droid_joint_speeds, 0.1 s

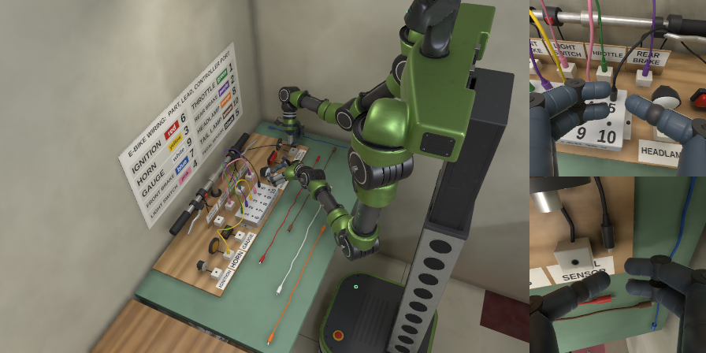R joints 22 31 54 25 -105 74, 556 -401 45, -20 -17 -96, 2 -99 17, 13, tips 0 -16 129, 12 15 130, -12 14 131. L joints -45 0 88 -18 -21 124, 556 -98 119, 90 9 -43, 7 -100 -6, 13, tips 0 15 130, 12 -14 131, -12 -14 131. Torso joints 716. Base. Camera -37 996 1390, 34 -61 -72, -90 -43 -7

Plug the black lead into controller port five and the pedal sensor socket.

[-0.03, 0.24, -0.57, 0.02, 0.41, -0.22, 0.90, 0.000, 0.000, 0.000, 0.000, 0.000, 0.000, 0.000, 0.000, 0.000, 0.00, 0.00, 0.01, 0.00, 0.00, 0.00, 0.90, 0.000, 0.000, 0.000, 0.000, 0.000, 0.000, 0.000, 0.000, 0.000, 0.000, 0.000, 0.000, 0.00]
